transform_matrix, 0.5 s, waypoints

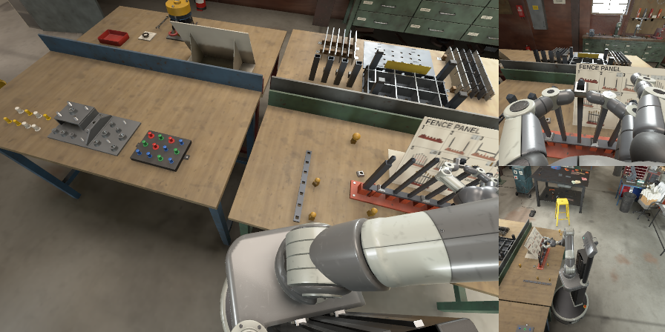R 248 -547 311, 92 -36 -18, -37 -93 -2, 19, tips 0 -25 158, 30 94 176, 0 18 160, -30 103 173. Base. Head -10 58. Camera 7 145 890, 52 -9 -85, -17 -98 0
matrix: 0.163 -0.365 0.916 0.248 -0.084 -0.931 -0.356 -0.547 0.983 -0.019 -0.183 0.311; gripper: 0.019; thumb: 0.000 -0.025 0.158; index: 0.030 0.094 0.176; middle: 0.000 0.018 0.160; ring: -0.030 0.103 0.173
base: 0.000 0.000 0.000
head: -0.176 1.014

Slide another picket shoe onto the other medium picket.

matrix: 0.240 -0.357 0.902 0.253 -0.119 -0.934 -0.338 -0.547 0.963 -0.026 -0.267 0.341; gripper: 0.004; thumb: 0.000 -0.009 0.148; middle: 0.000 -0.005 0.147; ring: -0.030 0.107 0.170
